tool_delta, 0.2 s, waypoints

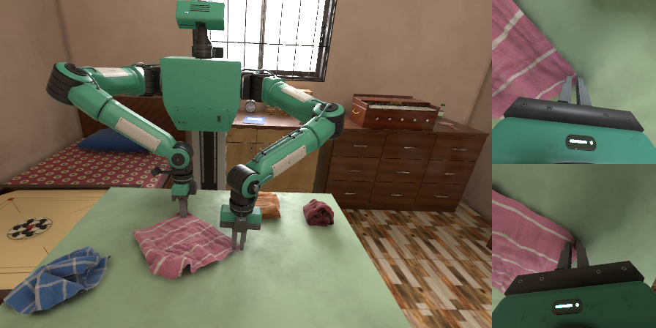R -190 527 769, 0 100 -4, -1 4 100, 10. L -1 527 616, -5 100 -1, 100 5 0, 11. Base. Camera 1320, 2 40 92, 100 -4 0

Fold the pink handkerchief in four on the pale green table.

R500495502502500500491 L500496504503500500491 B500500500
